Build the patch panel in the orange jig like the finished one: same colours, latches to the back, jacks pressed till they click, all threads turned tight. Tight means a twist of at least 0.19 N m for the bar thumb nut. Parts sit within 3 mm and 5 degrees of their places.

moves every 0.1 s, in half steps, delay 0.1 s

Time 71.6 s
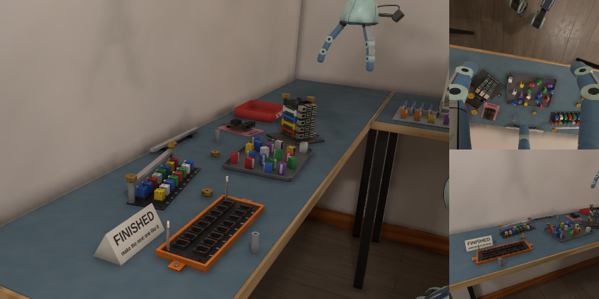C520 R584546554501600500427501431142t500418647i571541647m429541647e654446519

hold
B502502503
B506507510
B513514520
B519521530
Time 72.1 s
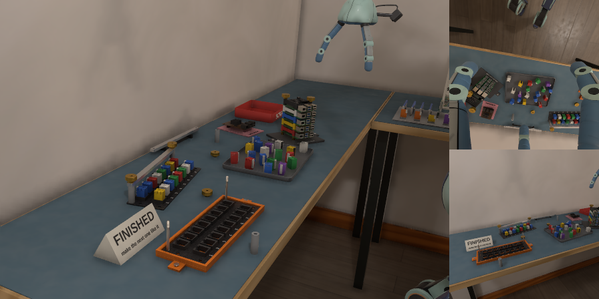C520 R581546552501600500429500430142t500418647i571541647m429541647e652446519

B523527538
B527531544
B529534548
B530536550
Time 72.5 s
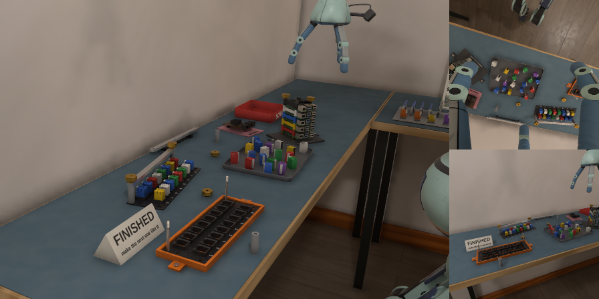C520 R561546541501600500438501422142t500418647i571541647m429541647e637446517

B529534548
B528532546
B525528541
B521524535
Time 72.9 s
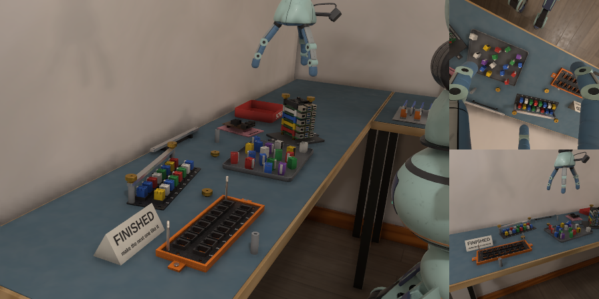C520 R538546525501600500450501414142t500418647i571541647m429541647e617446512

B515518525
B509511515
hold
hold
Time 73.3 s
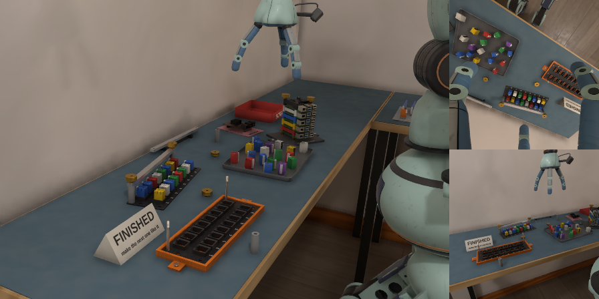C520 R528546516501600500456501410142t500418647i571541647m429541647e607446508

hold
hold
hold
R516502527t500507500i494497500m506497500
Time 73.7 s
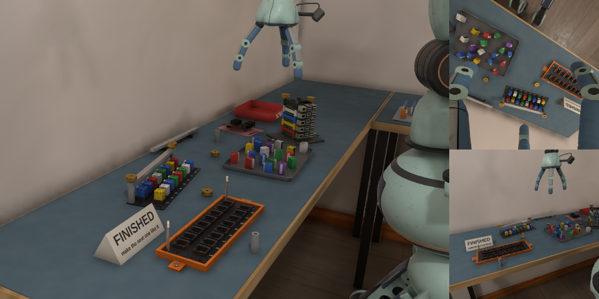C520 R529546517501600500455501410142t500418647i571541647m429541647e607446508

R536506558t500512500i490494500m510494500
R553514582t500511500i490494500m510494500
R559524595t500509499i491495499m509495499
R562536600t500506500i497498500m503498500
